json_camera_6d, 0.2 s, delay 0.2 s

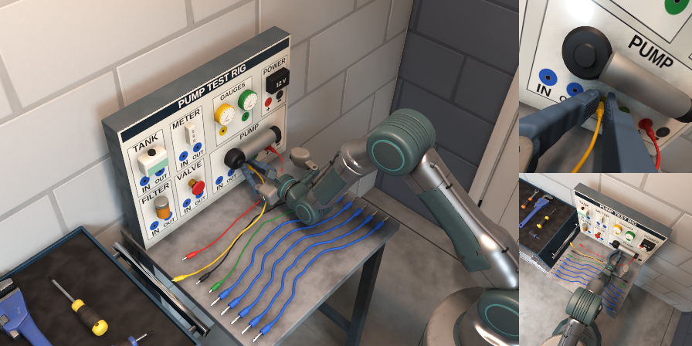R -31 -28 1565, -68 -46 57, 70 -64 32, 9. Base. Camera 2057, 0 -70 -71
{"arm": {"position": [-0.031, -0.028, 1.565], "rotation": [-0.216, -0.620, -0.755, 0.699, -0.638, 0.323], "gripper": 0.009}, "base": [0.000, 0.000, 0.000]}

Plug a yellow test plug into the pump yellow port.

{"arm": {"position": [-0.040, -0.035, 1.571], "rotation": [-0.216, -0.620, -0.755, 0.699, -0.638, 0.324], "gripper": 0.000}, "base": [0.000, 0.000, 0.000]}
